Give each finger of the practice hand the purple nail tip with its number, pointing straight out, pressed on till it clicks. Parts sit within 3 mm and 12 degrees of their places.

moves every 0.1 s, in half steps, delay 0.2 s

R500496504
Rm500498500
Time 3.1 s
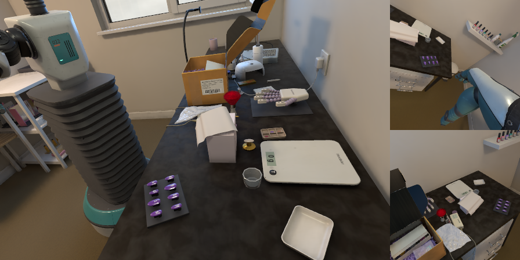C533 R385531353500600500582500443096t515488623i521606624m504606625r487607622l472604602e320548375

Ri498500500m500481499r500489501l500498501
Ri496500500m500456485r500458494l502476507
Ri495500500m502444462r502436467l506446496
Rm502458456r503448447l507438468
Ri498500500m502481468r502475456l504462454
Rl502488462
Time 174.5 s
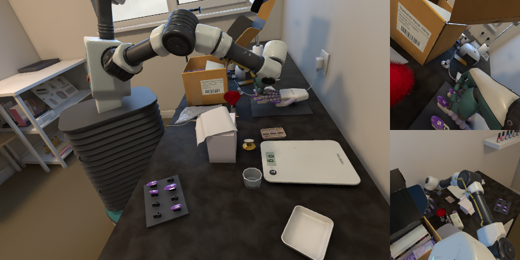C533 R554597460500600510496490599001t518535607i518556608m507545562r490543556l478542551e486521417

R496502500i502492495
R496504500t501506498i502493496
R496506500
R496506500t501505499i501493496
R496506500t500505499
Rt500504499
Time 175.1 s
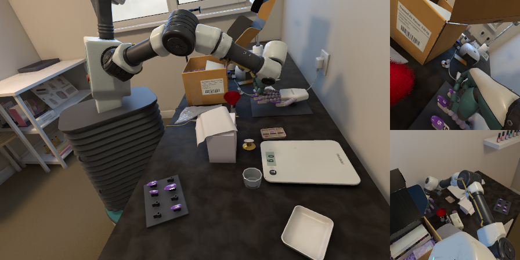C533 R554598460500600510496490599001t518535606i520557608m507545562r490543556l478542551e487521418

hold
hold
R496506500i500494496
R496506500502500500500t500503500
R498508500504500500500
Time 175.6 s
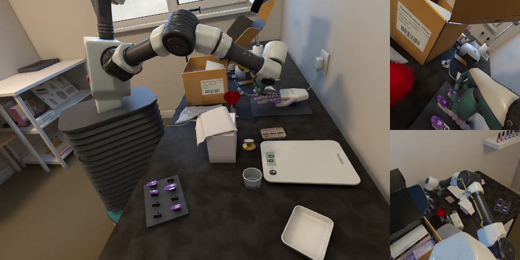C533 R554598460500600510496490599001t518535606i519557608m507545562r490543556l478542551e487521418

R498508500506500499500i501494497m500500501
Rl501499501
hold
Ri501495497r500500501
hold
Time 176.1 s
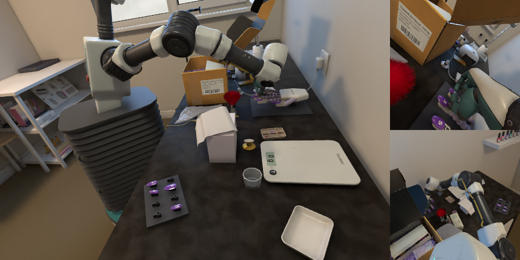C533 R554598460501599513496487599001t518535605i519557608m507545563r490543556l478542551e487522417

hold
R498508500500498500500i501494497
R496510500500496500500r500500499
R496512500498494500500i501493497
R498512500498494500500l500501499
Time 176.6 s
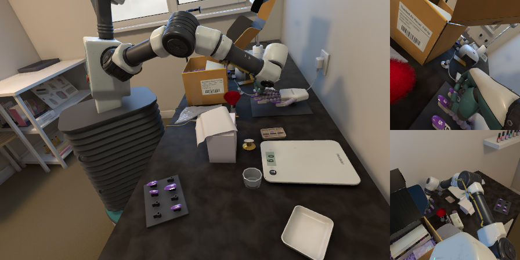C533 R554598460501599513495487599001t519535605i519557607m507545563r490543557l478541552e487522418

hold
hold
R496512500
R498514500498498500500
R498516500496496500500
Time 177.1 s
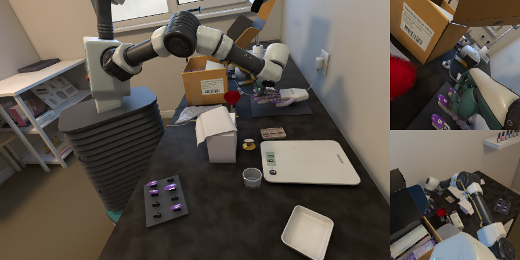C533 R554598460501599513492487599001t519535605i518557608m507545563r490543556l478542551e488523419

R498516500494496503500
R498516500
Rt499504500i501494497m500500499
hold
hold
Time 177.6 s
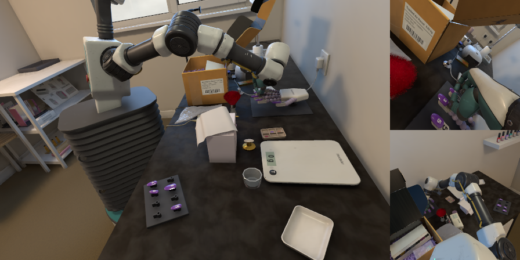C533 R554599460499599511490489599001t519535604i518557608m507545563r490543556l478542551e489523420

hold
R496514502
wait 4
Rt500506500i502490497m500500501
Rt500508499i502489496
hold
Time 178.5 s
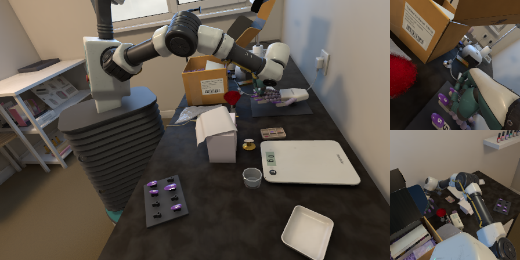C533 R554599460500599511490489599000t519536603i518558607m507545562r490543556l478542551e489523420

hold
Ri502489494m500500499
Rt499502502i501493497m499500500
Rt499500503i500495498m500500502r500499501l501499502
Rm500499504r500499503l501498503
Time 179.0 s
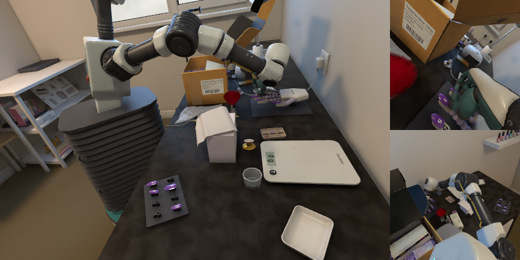C533 R554599460499599511490489599000t519538602i519557608m507545563r490543556l478542551e489523421

hold
Rm500499503r500499503l501499502
R496508502
R498504502
R498502500
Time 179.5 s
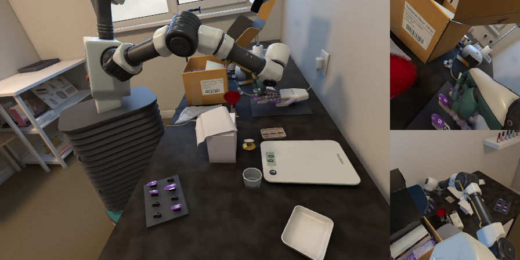C533 R554599460499599511490489599000t519538602i518557608m507544567r490541560l479540554e489523420

R498500500m500501499r500501499
Rl500501499
R496500502m500501498
Rr500500499
Rl500500499
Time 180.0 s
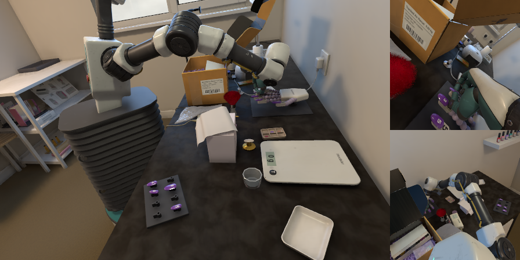C533 R554599460499599510490490599000t519538603i518557609m507544567r490542559l479541554e489523420

R498500500r500500499
hold
Rm500500499
Rr500500499
hold
R496500500
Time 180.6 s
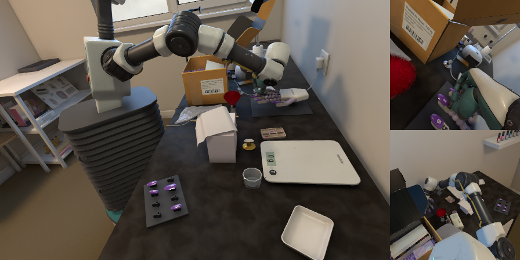C533 R554599461499599510490490599000t518538604i518557609m507545565r490542558l478541553e489523420

R494498501
R494496501
hold
R496496502
R496494502
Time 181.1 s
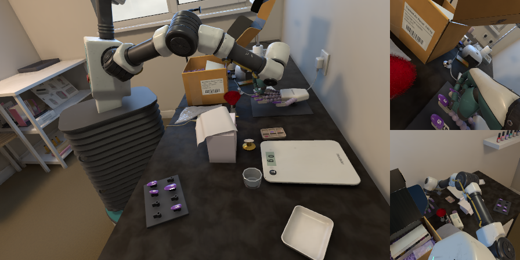C533 R554599460499599510490490599000t518537604i518556609m507545565r490542558l478541553e488522420

hold
Rt501502499i501496497
hold
hold
hold
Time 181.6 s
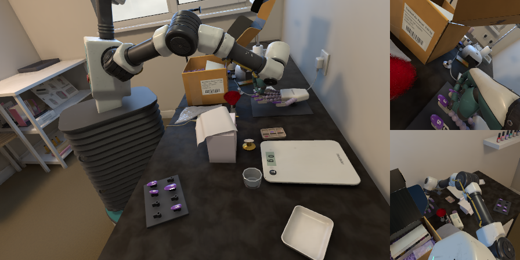C533 R554598461499599510490490599000t518537605i518556609m507545565r490542558l478541553e488522420

R496490498
R496484496
R495474489
R494470479502498498500
R489468459501492494500
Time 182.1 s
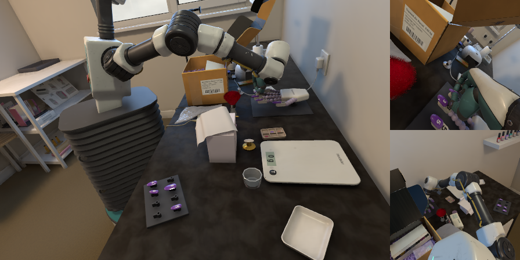C533 R554597460499599510490490599000t519537604i518557609m507545565r490542558l478541553e488522420

R487470439503488492500
R485478419503484488500
R484490407505482487500
R481504403505482487500
R481516401503482488500
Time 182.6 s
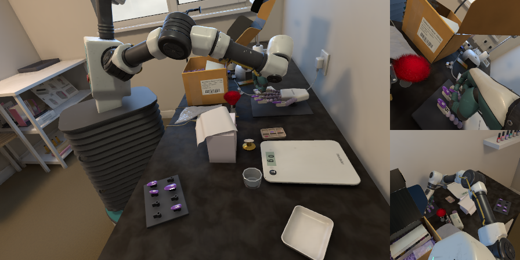C533 R552591448504599512482489598000t519537604i518557609m507545565r490542558l478541553e483523412

R482530413501486490500t500503499i501496498
R486540427501490492500
R488550445
R490552463500498498500
R492548479
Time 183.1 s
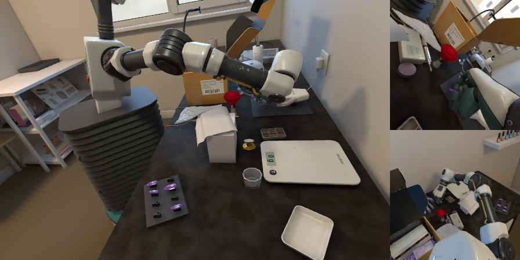C533 R550597425512598517468488594000t518537604i519557609m507545565r490542558l478541553e480531404

R495538490
R496522498
hold
hold
hold
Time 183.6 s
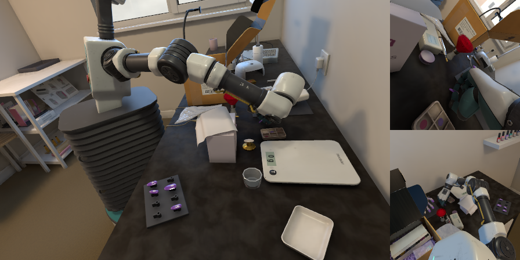C533 R549609419513598517467488594000t518538604i519557609m507545565r490542558l478541553e482537406

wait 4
R494496503
hold
hold
hold
R494500503
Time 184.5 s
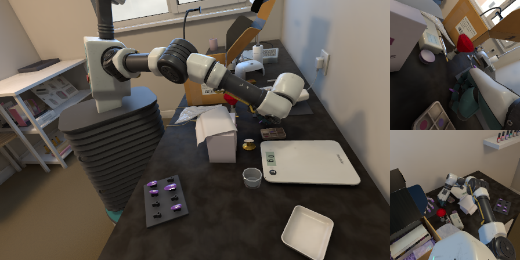C533 R549609420513598517467488594000t518538603i519557609m507545565r490542558l478541553e482537405

R494504503
R494506501
R496502500
R496500502
hold
hold
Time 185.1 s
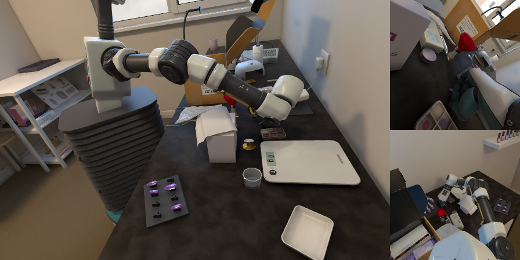C533 R549611420513598517467488594000t518538603i519557609m507545565r490542558l478541553e483538406

R494496501
hold
hold
hold
hold
